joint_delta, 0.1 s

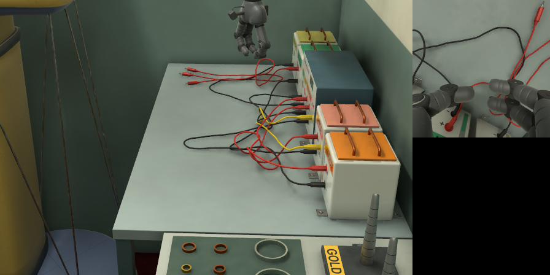R joints 89 11 -110 101 -69 -7 61, 669 99 114, 4 2 -100, -48 88 0, 20, tips 0 -22 159, 15 20 160, -15 20 160. Torso joints 874. Base. Camera 604 -1704 682, -4 90 -43, 100 5 0

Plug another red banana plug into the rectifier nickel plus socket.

R503498481528524495301501t500499499i500500500m500501500 T510 B500500500
